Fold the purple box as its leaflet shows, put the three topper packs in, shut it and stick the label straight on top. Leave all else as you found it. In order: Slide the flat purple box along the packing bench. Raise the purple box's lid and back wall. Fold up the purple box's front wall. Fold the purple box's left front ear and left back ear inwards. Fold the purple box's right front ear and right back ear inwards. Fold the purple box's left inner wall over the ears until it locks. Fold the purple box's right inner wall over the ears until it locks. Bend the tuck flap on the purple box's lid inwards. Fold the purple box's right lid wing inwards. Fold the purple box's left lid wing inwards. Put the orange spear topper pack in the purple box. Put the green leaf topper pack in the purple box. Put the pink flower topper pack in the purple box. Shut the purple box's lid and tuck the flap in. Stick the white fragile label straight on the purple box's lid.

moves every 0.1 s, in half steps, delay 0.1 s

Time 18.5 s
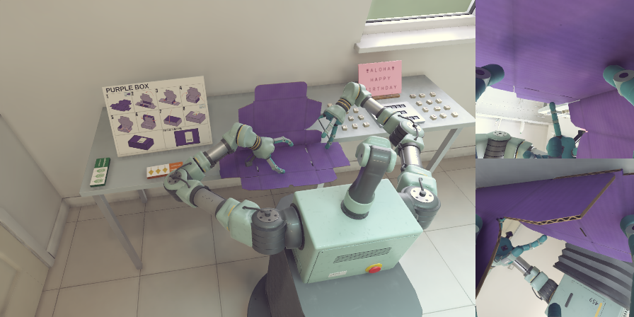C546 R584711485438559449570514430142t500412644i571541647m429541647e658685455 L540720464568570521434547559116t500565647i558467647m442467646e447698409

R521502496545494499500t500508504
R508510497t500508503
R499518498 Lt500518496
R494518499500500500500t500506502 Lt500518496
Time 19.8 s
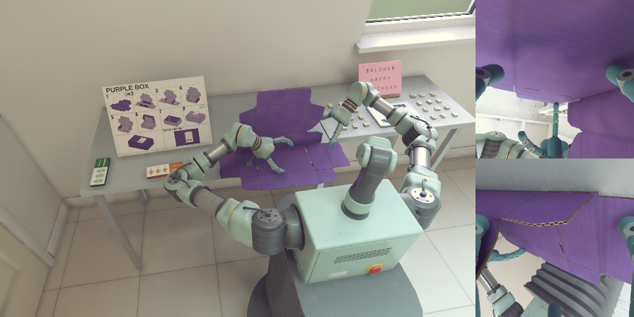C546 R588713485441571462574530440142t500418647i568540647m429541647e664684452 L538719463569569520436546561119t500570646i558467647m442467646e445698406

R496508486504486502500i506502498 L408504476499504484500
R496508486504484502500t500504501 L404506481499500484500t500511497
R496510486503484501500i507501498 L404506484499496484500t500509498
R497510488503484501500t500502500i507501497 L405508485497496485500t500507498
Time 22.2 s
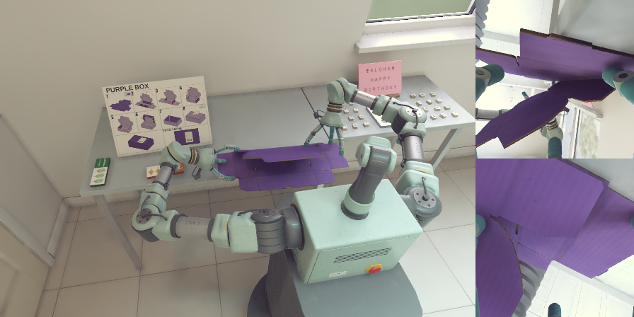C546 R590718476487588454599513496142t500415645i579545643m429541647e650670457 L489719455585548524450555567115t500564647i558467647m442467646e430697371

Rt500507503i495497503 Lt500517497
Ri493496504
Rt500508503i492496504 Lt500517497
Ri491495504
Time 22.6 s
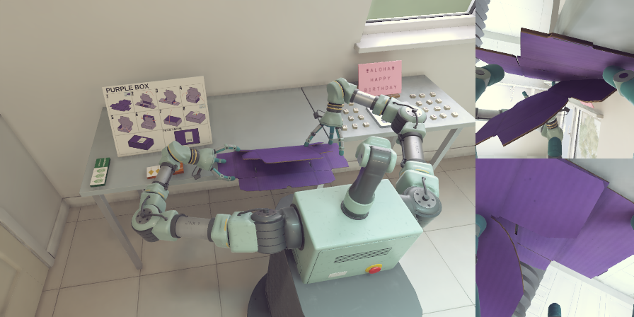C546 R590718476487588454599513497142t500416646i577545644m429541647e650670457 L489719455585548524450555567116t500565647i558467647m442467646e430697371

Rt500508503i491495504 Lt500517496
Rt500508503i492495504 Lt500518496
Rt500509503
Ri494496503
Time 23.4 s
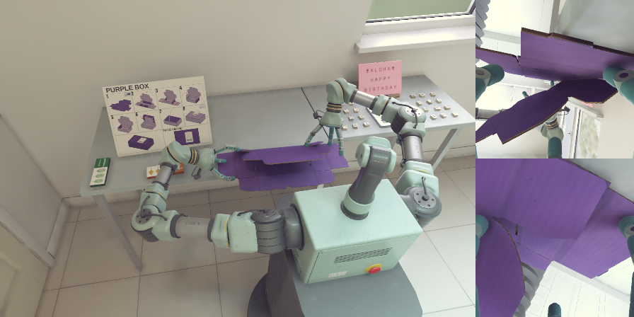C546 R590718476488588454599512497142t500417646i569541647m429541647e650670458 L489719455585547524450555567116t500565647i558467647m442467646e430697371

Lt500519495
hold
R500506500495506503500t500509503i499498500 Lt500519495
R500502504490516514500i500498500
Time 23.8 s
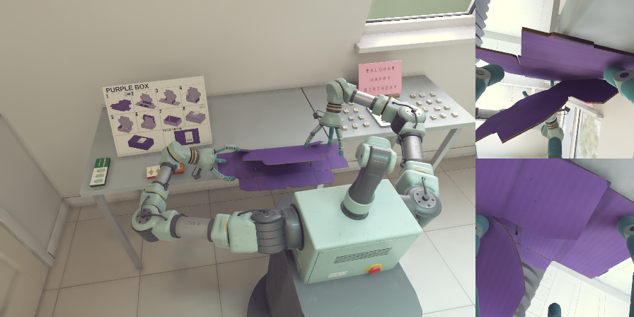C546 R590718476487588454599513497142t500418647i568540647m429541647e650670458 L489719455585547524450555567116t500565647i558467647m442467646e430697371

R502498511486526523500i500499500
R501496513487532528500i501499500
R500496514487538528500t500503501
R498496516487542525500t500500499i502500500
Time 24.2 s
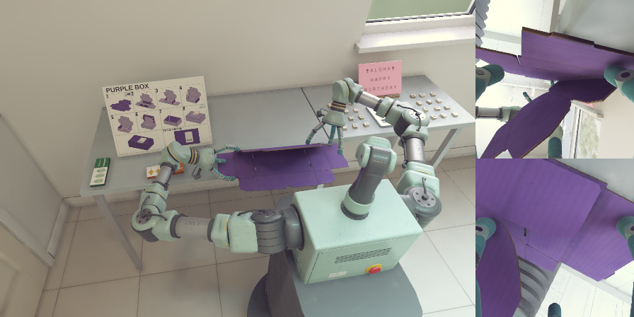C546 R589716478470583453595524483141t500425649i568539647m429541647e657675456 L489719455585547524450555567117t500566646i558467647m442467646e430697371

R495496518484544520500t500498500i503501500
R494498520482544516500t500497499i504501499 Lt500519496
R491498523479544511500t500497499
R490500525479546509500t500497499i505502498 L496510500
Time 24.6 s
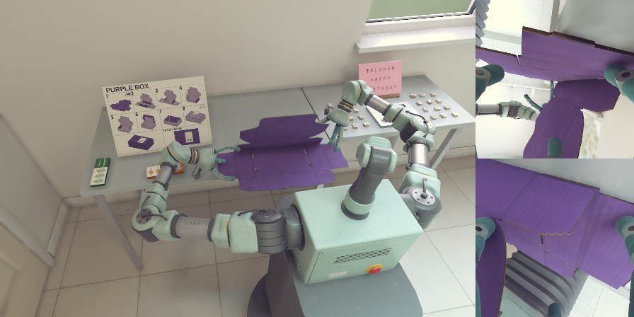C546 R589714481451576457585532459142t500422648i568539648m429541647e662682453 L489719455585548524450555567117t500566646i558467647m442467646e430697371

R501496531482538505500t500497499i506503498
R520486542486524504500i506503497
R546480549492512503500i507504497
R564480547i507504497 Lt500518495
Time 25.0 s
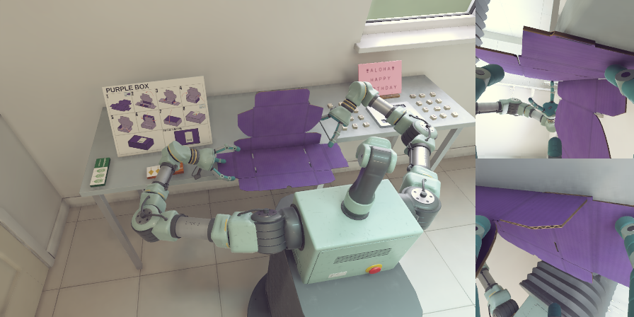C546 R589713487441571461575530441142t500419647i571540647m429541647e663682453 L489719455584548525450555567117t500566647i558467647m442467646e429697371

R578484535i500501500
R585488524
R588490514i496498501 Lt500518496
R589490509
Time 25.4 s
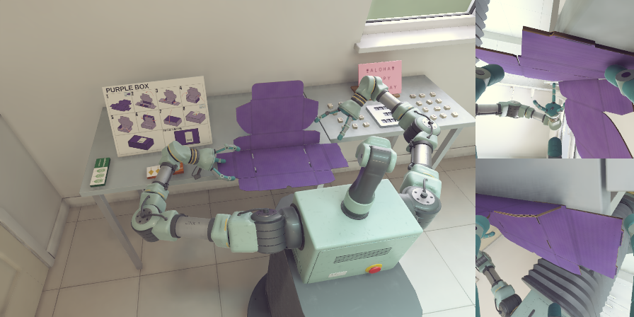C546 R602710493440570461574530439142t500418647i573542646m429541647e666678452 L489719455584548525450555567117t500566646i558467647m442467646e429697371

R574492504 Lt500517496
R544494502
hold
hold
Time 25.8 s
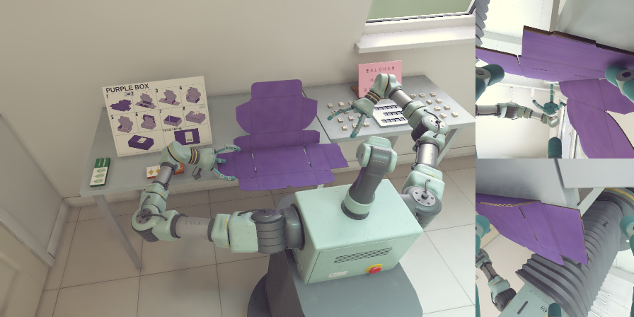C546 R614709494440570461574530439142t500418647i571541646m429541647e669676450 L489719455584548525449555567117t500566646i558467647m442467646e429697371

hold
Lt500516497
hold
R497498499
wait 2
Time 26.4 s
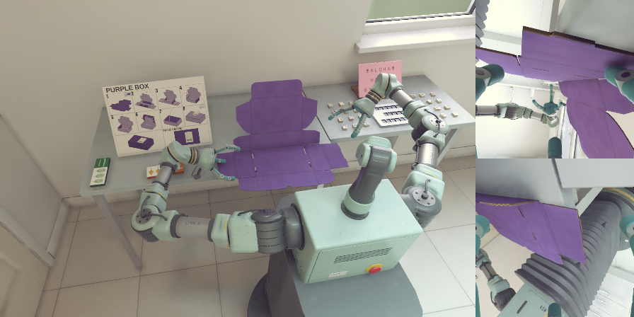C546 R614709494440570461574530439142t500418647i571541646m429541647e669676450 L489719455584548525449555567117t500566646i558467647m442467646e429697371

R497500499
hold
hold
R499498477517494501500t500508500i492496500m508496500 L496496500t500498500i493504500m508504500
R500496452533490500500t500512500i489494500m511494500 L494480499t500491500i489506500m511506500
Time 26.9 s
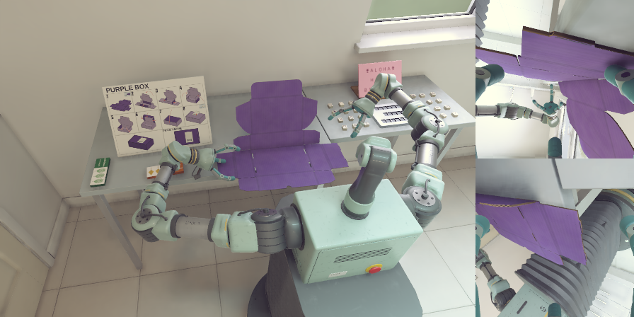C546 R614710493441572463575532442139t500422647i567538647m433539648e669676450 L488719455584548525449555566111t500565647i555468647m445469646e429697371

R500494431550484501500i490494500 L497468495500500500500t500490500m511506500
R497492421561476499500t500508500i490494500m508495499 L498464478512506504500t500491500i490506500m511506500
R489492421566466495500t500506500i490494500m509495500 L498474463526514507500t500494500i490506500m511506500
R473496429567458490500t500505500i490494500m509495500 L496490453534518512500t500495500i490506500m511506500
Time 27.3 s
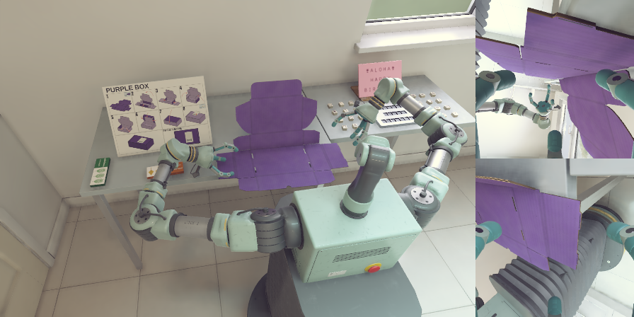C546 R613710483445581480581546463115t500433647i556532647m443533647e685679439 L488714453584548525450551570088t500555647i544475647m457475646e429695369

R458500439564452485500t500506500i490494500m510494500 L495500451538520511500t500494500i490506500m510506500
R439504449559446481500t500507500i490494500m509495500 L493506449539520513500t500492500i490506500m510506500
R426506455553442475500t500508500i490494500m509495500 L493508449539522513500t500489500i490506500m510506500
R412508464544442472500t500508500i490494500m510494500 L493508449539522513500t500488500i490506500m510506500
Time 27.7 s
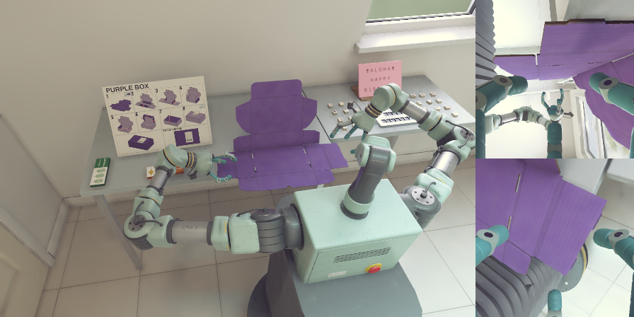C546 R605711474458591496590542505093t500441647i544525647m454527647e685676438 L487715445583549526456530585064t500546647i533481647m469482646e427691360

R406508473535444470500t500508500i490494500m510494500 L493508449539522513500t500488500i489506500m510506500
R401512483525446469500t500508500i489494500m510494500 L495508448539522513500t500488500i496502500m504502500
R400514489518448469500t500509500i489494500m511494500 L495506448539522513500t500488500i495503500m504502500
R401516495512452471500t500509500i489494500m511494500 L496506450539522513500t500497499i496503499m504502499
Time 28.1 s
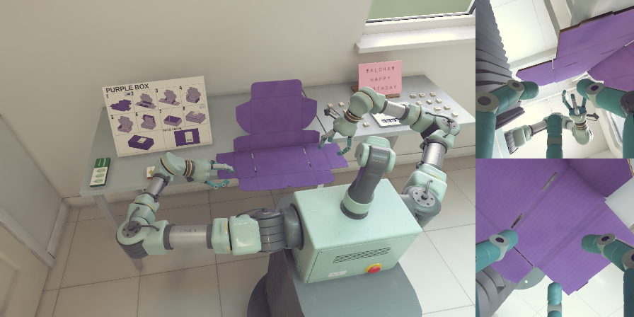C546 R589713471475597502589522541068t500451647i532518647m465520647e669670449 L486717436583549526467506594042t500531647i525486647m476486646e426685351

R401516498510458472500t500512500i489494500m511494500 L498506449539520513500t500490496i483510493m516510493
R403518501508464476500t500512500i489494500m511493500 L502508448539520513500t500498499i498501499m502501499
R404522503506468480500t500513500i489494500m511493500 L511508450538520511500t500489497i489506495m510506495
R406528506503476486500t500513499i489494499m512493499 L525510458533518510500t500502503i507496504m493496504
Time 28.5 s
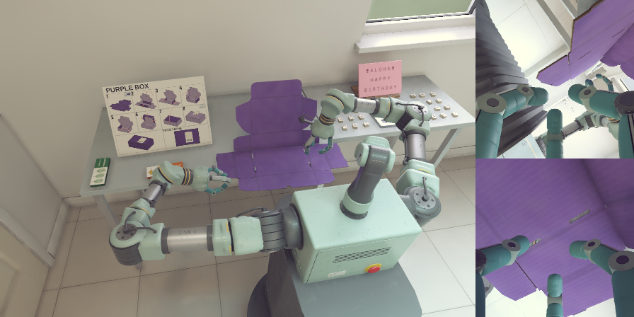C546 R572716471490599503579507561040t500465647i520512647m478513647e647664458 L485719428583549528478482596025t500525645i516491644m484491643e426677343

R411536510502484492500t500514499i495497499m510494499 L539510468526514507500t500499500i498501500m501501500
R421548518502492496500t500513500i495497500m506497500 L549508480516508506500t500503503i508495504m492496504
R436552522t500512500m504498500e425540513 L553506490t500501501m495497502
R460540519t500502499i495497498m505498498 L556506495
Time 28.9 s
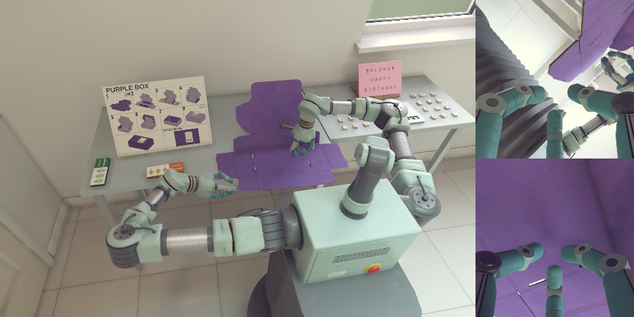C546 R557725475494600503575503567016t500482647i513507647m487507647e631667461 L493721424583549528485470594032t500525647i520488647m480488646e427674341

Rt500510495i484491491m516491491 L553504497i502499500
Rt500503499i497498498m503498498 L538502499
R503500498t500511497i491494495m509494495 L521498499
R503504498t500514494i485492490m515492490
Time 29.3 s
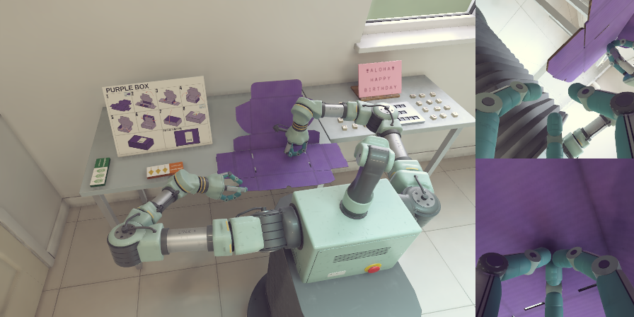C546 R555727476494600503575503567002t500487644i507503643m493503643e628669461 L499721424583549528485470594034t500525647i521488646m479488647e426677343

R502512499t500499502i505504503m495504503
R502516499
R502516499
Rt500495503i505503502m495504503
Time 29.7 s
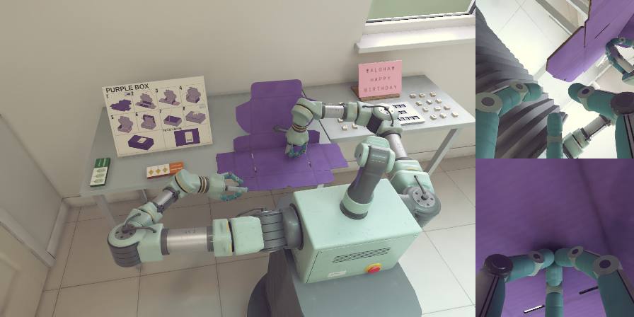C546 R555728476493600503574503567002t500491644i508504644m493504644e628670461 L499721424583549528485470594034t500525647i521488646m478488647e426677343

Rt500494504i505504503m494504504
Rt500493504i506504503m493505504
Rt500492504i506504503m492506504
Rt500491505i507504504m491506505
Rt500490505i507505504m490507505
Rt500489505i508505504m489507505
Rt500488505i508505504m489507505 L501498502
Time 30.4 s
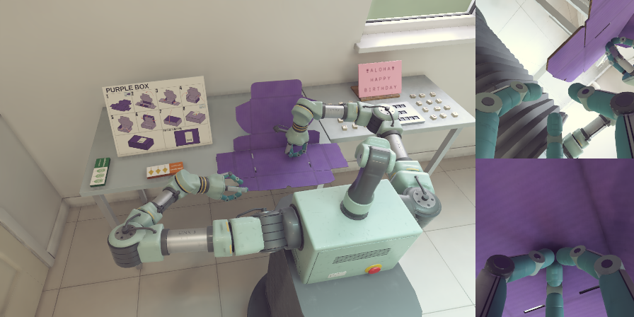C546 R555727476493600503575503567005t500490645i510506645m491505645e629670461 L499721424583549528485470594034t500525647i521488646m478488647e426677343

Rt500487505i508505504m489508505 L501500502
Rt500487505i508505504m489508506
R503518498499500498500t500487505i508505504m489508506
Rt500487505m488509506 L503498501
hold
Rt500488504
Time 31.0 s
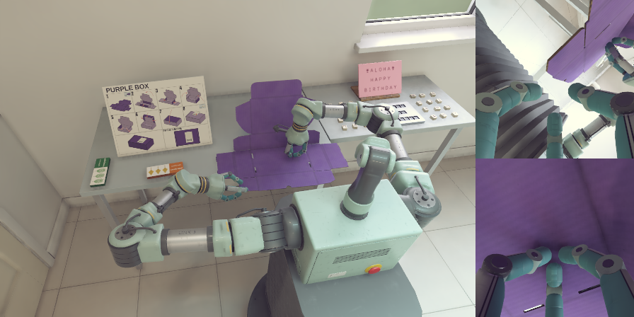C546 R555727476493600503575503567010t500486646i512507647m489506646e628670461 L499722424583549528485470594034t500525647i521488646m478488647e426678343

Ri507505503 L521500499
Rm488509506 L547504498500502500500
Rm488510506 L571510499
Ri506504503 L584516501
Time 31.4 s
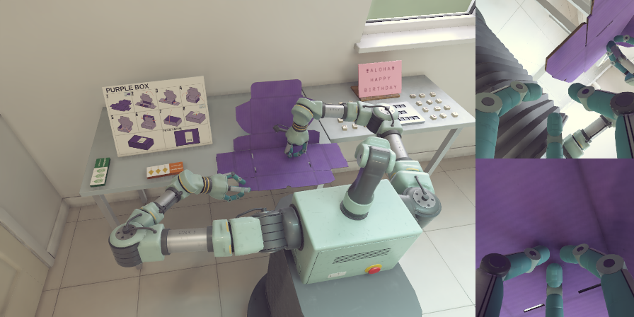C546 R555727476493600503575503567013t500484647i513508647m489506646e628670461 L505723424583548528486470594034t500525647i521488646m478488647e426681346

Rm487510506 L584522505
Rt500491503 L582528509
Rt500492503i505503502 L571528518e506562558
Ri504503502 L556524528e510558560
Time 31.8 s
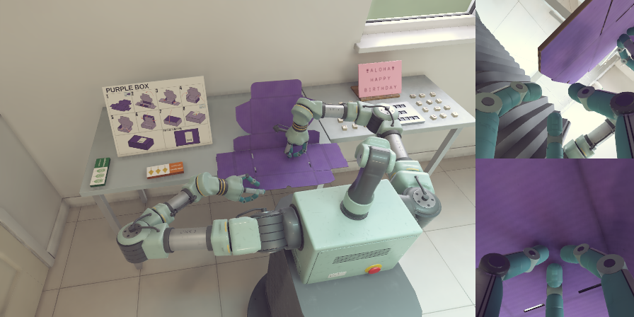C546 R555727476493600503575503567014t500484647i513508647m489506646e628670461 L518727425583548527486470594034t500525647i521488646m478488647e427692354

Rt500493503 L538512540
Rt500494503i504502502m486511506 L522504548
L516484542501500502500
Rt500495503i503502502 L519462526503502505500
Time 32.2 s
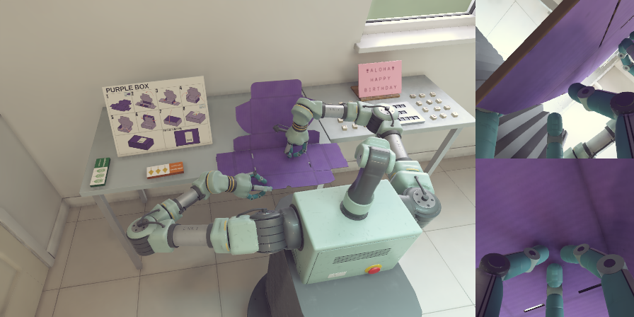C546 R555727476493600503574503567014t500484647i513508647m489507646e628670461 L523729432583548527486470594034t500525647i521488646m478488647e429699363

Rt500495502i503501502 L528444513504502509500
Rt500495502 L535436510503502512500
Rt500496502i503500501 L539436520501504513500
Rm485511506 L541438531500504514500i494503499
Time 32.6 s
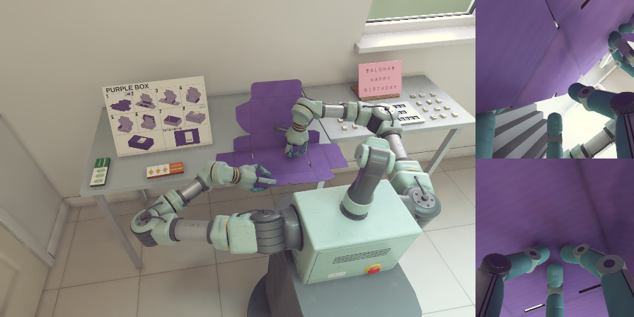C546 R555727476493600503574503567014t500485647i513509647m489507646e628670461 L528719435580554527490468594039t500525647i528483648m478488647e430699372

Ri502500501 L541444540500504514500i491505498
Rt500497501i502499501 L538452552500502514500i490507498
L529460560499500513500i489509497
L520470568497500509500i490510496
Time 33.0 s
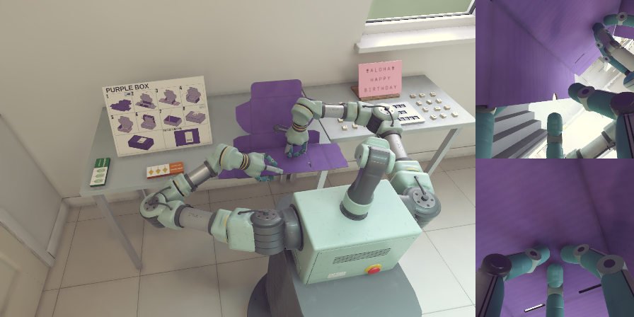C546 R555727476493600503574503567014t500485647i513509647m489507646e628670461 L534712442576560525493468595038t500525647i525481648m478488647e435697388

Rt500498501i501498500 L511482572497498507500i490511496
Rm484511506 L507496574496498505500i491511496
L505510573498498504500i493511497
Rt500499501i501498500 L503522572498498504500i496510497
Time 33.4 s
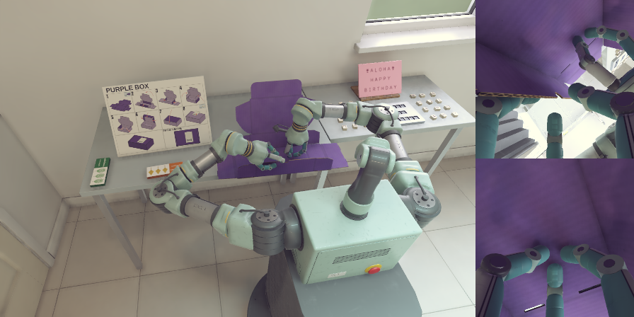C546 R555727476493600503574503567013t500485647i513508647m489507646e628670461 L535711453574563524494471595032t500525647i516486646m478488647e440696398

L503526556i499509498
Rt500499500i500498500 Li503508499
Rt500499500m483511506 L500508514i505506501
Li507504501
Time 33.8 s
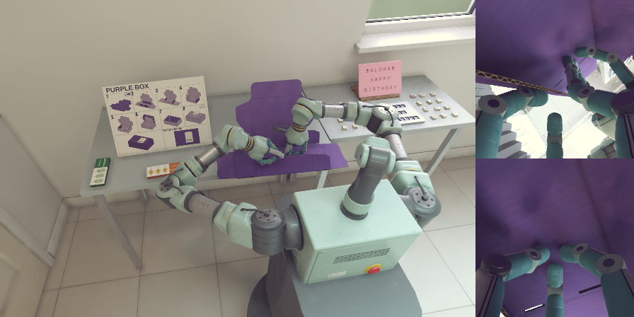C546 R555727476493600503574503567013t500485647i513507647m489507646e628670461 L535714460573564524494471596028t500525647i514492644m478488647e442698402

Li508502502
Rt500501500i499499499 Li510502502
Li511501503
Rm483511507 Li511500503
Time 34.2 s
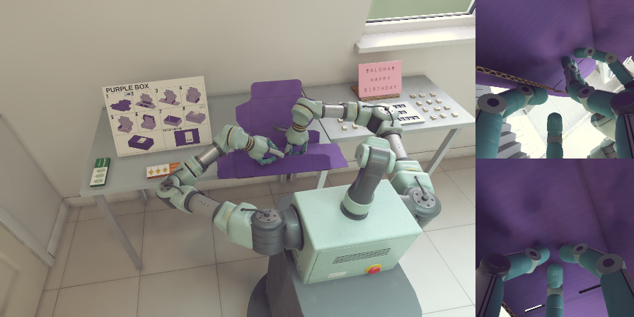C546 R555727476493600503574503567012t500485647i513506646m488507646e628670461 L535713460573564524493471596029t500525647i516492644m478488647e442698402

Ri499501500 Li512499503
Rt500501500 Li513498504
Rm482511507 Li514498504
Li514497504
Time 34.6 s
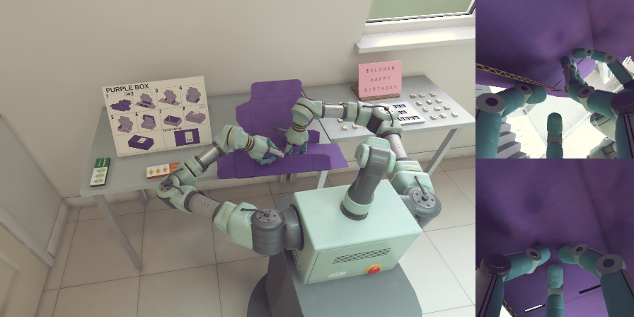C546 R555727476493600503574503567012t500485647i512507646m488507646e628670461 L535713460573564524493471595030t500525647i517491645m478488647e442697402

L500496486i515497504
Rt500501500 L500484464502502499500i515496504
Rm482510508 L499478439503502498500i515496503
Rt500502500 L499480425504502495500i510497502
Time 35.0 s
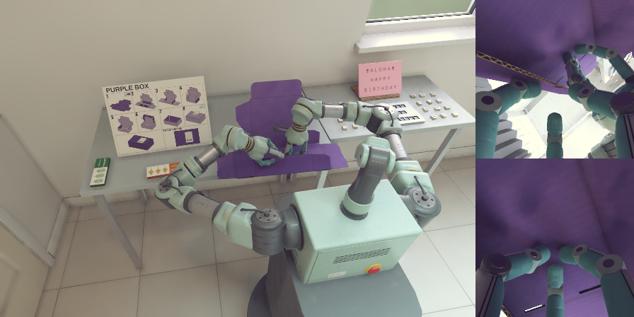C546 R555727476493600503574503567012t500485647i512507646m488507646e628670461 L535711456574563525494470595037t500525647i527487648m478488647e441697399

Rm481510508 L496496420504502495500i506498501
L494510421506502494500i502500500
L483496430504502495500i498501500
L469464444502502496500i493501499
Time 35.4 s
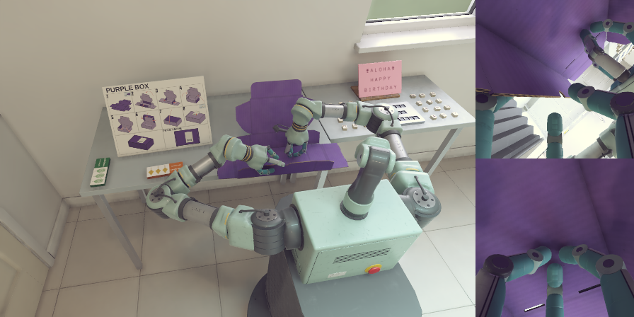C546 R555727476494600503575503567011t500487647i512507646m489507646e628670461 L533711443576560526493468594040t500525647i532486649m478488647e435697389

L456430457i491501498
Rm480511507 L449414466i492501498e471446447
Rt500499499 L458428472
L476456485
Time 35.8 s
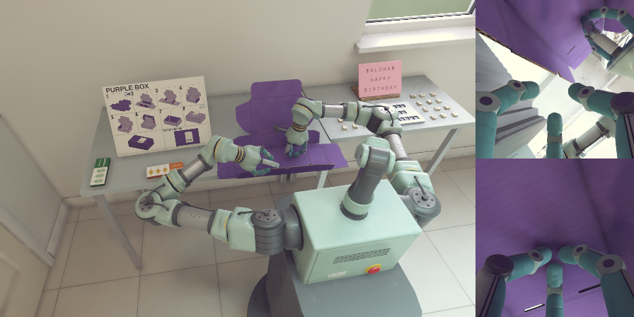C546 R555727476494600503575503567011t500487647i512507646m489506646e628670461 L525699436576559526493467594035t500525647i523487647m478488647e430689379

Rt500499500m479512508 L491482494
hold
hold
L496498500503502501500t500501500m499500500
L458500498511510502500t500509500i507496500m492495500
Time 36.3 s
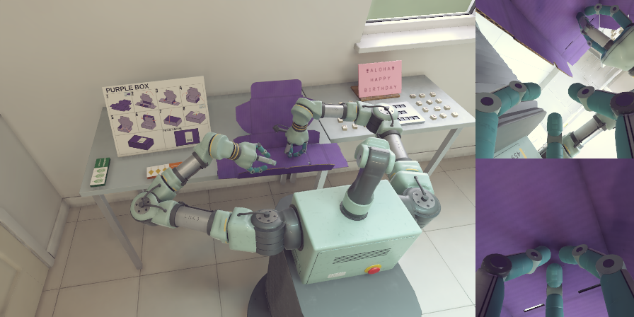C546 R555727476494600503575502567011t500486647i512507646m489506646e628670461 L524697435576559526494467594035t500525647i522487647m478488647e430688378

Rm478513508 L415502498524522504500t500517500i515492500m485491500
L383504500537532505500t500524500i521488500m479488500
L376506504548540505500t500527500i524486500m476486500
L388510511555544505500t500522500i521488500m479488500
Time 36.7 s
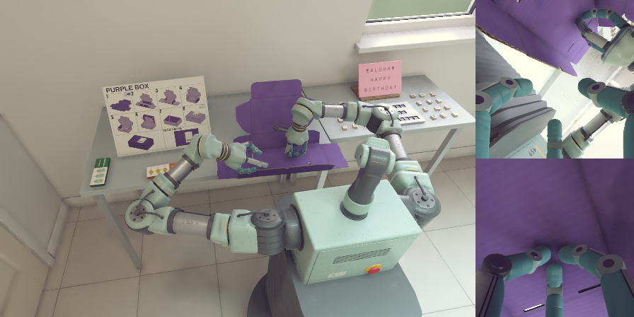C546 R555727476494600503575502567011t500486647i512507646m489507646e628670461 L507698435579557524508451587079t500549647i541477647m459476647e427687364

L402512518562546503500
L421514522564546504500i507496499
Rm477513508 L435516525566544503500
L449518528568542501500
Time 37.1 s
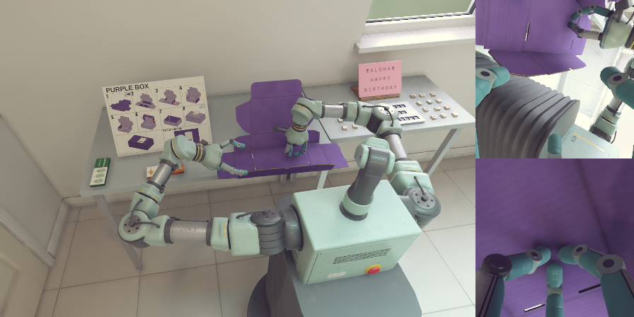C546 R555727476494600503574502567011t500486647i512507646m488507646e628670461 L492700439584549522529425559109t500562647i554469647m446469647e426687360

L460522533568538499500
L466532539567536497500
Rm477514507 L474546545563532498500
L499570546544522498500
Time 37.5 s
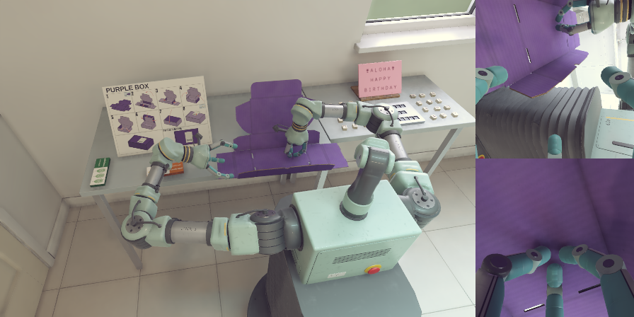C546 R555727476494600503574502567011t500486647i512507646m488507646e628670461 L486704444589541520536410524109t500562647i555469646m446469647e427693364

L526586543
Rm477514508 L532570527
L523538514
hold
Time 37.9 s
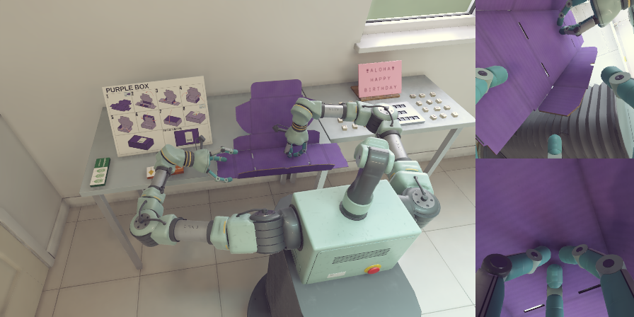C546 R555727476494600503574503567012t500486647i512507646m488507646e628670461 L489716450591537520536407508109t500562647i555469646m446469647e430700369

hold
hold
L524500501
L547502506
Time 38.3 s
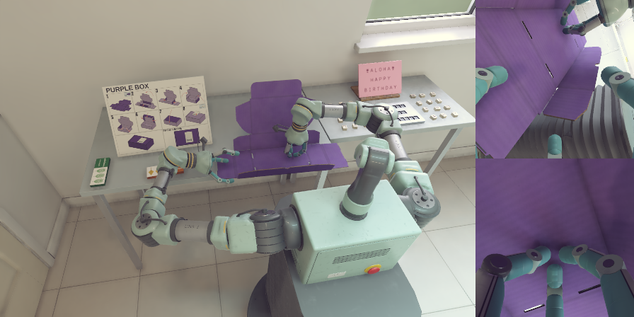C546 R555727476494600503574502567012t500486647i512507646m488507646e628670461 L490717451591537520536407509109t500562647i555469646m446469647e430700369

Rm477514508 L566504507
L569504510
L560500523501498502500e513514535
L545496540501496502500e514512541
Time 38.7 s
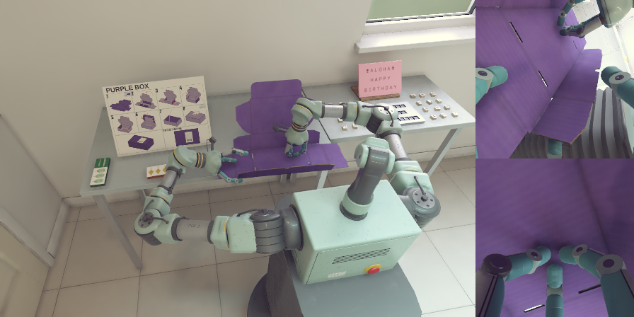C546 R555727476494600503574503567012t500486647i512507646m488507646e628670461 L500718452591537520536407509109t500562647i555469646m446469647e431703373

L530492554502492499500
L523492561500488500500
L531490556500482500500
L537488545501478502500
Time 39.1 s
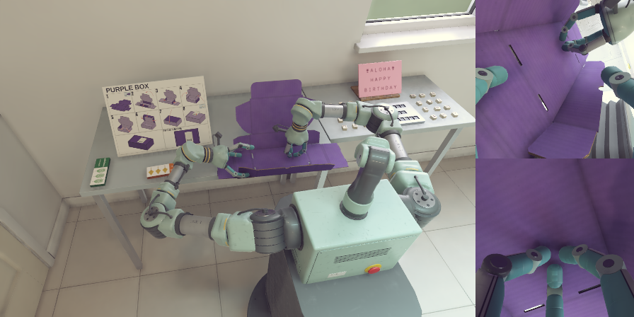C546 R555727476494600503575502567012t500486647i512507646m488507646e628670461 L505717462589537525536407510111t500562647i555469646m443467646e434705380

L516492525m503502500
L479494509502494499500m504502500
L448496498502502499500
L436498494500508500500
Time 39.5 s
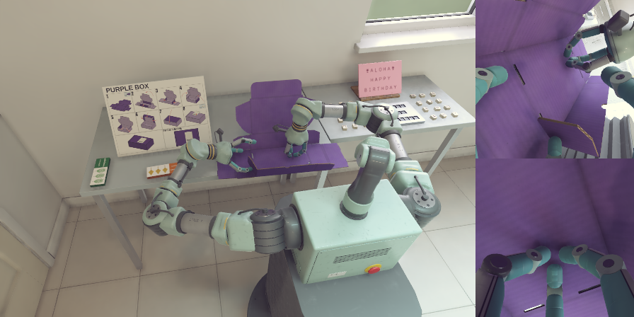C546 R555727476494600503575503567012t500486647i512507646m488507646e628670461 L502716465588537530535407512109t500562647i555469646m446469646e434705380

L437500498500510500500m503501500
L437500505500514500500m500500501
L444500520500516500500m499500500
L451502534500518500500m498499500
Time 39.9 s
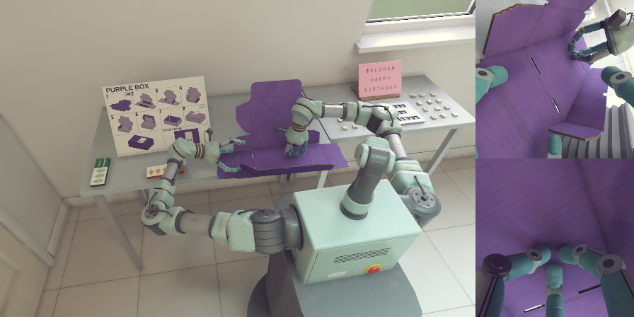C546 R555727476494600503575502567012t500486647i512507646m488507646e628670461 L492717466590537524536407509109t500563647i555469646m446469647e434703382

L465502549500522500500
Rm478514508 L478504557500524500500
L499504558498530501500
L518506550499536503500
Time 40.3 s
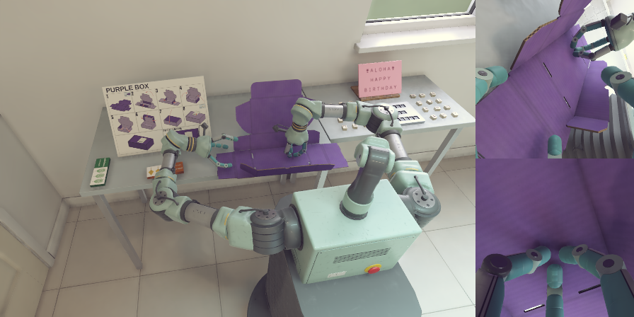C546 R555727476494600503575502567012t500486647i512507646m488507646e628670461 L487718474592537511536407504110t500563647i555469646m445468646e441701397

L542504535499540503500
L556500516501542502500
L553496490500540500500
L541494471500534500500
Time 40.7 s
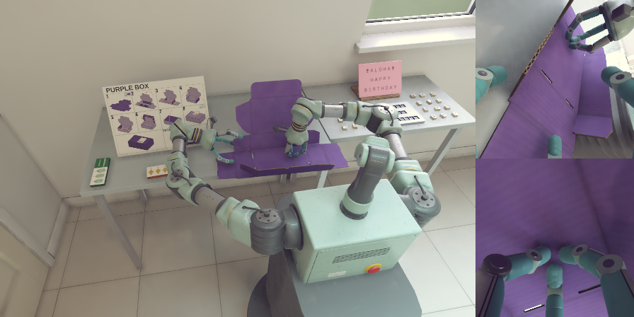C546 R555727476494600503575503567012t500486647i512507646m488507646e628670461 L495718477592537489537407496110t500563647i555469646m445468646e452696414

R505520497 L524494470500522500500
hold
hold
hold
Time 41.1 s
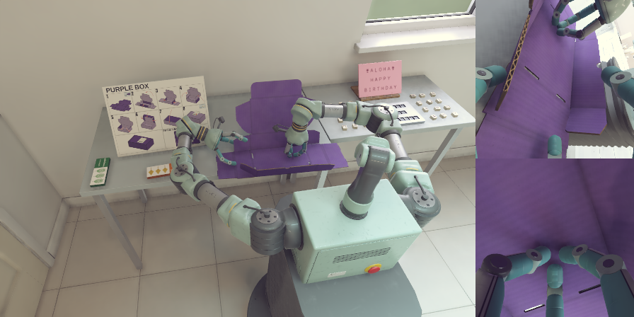C546 R555727476494600503575503567012t500486647i512507646m488507646e628670461 L497718474591537480536407492110t500563647i556468646m445468646e452695415

L503498498
L504498495i498501501
L506496477500502500500
L509492456500504500500
L510488439
L514488436500500500500
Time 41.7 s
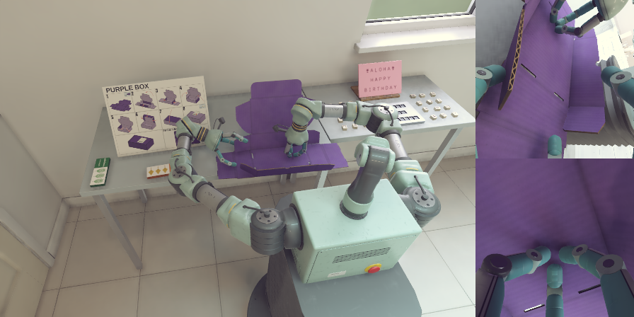C546 R555727476494600503575503567012t500486647i512507646m488507646e628670461 L498717468590537479536407491111t500562647i557468647m445468646e448697410

L526494459499482503500i496501500
L545498488499462503500
L559502507499450498500i496502500
Rm478513508 L567500511501452490500
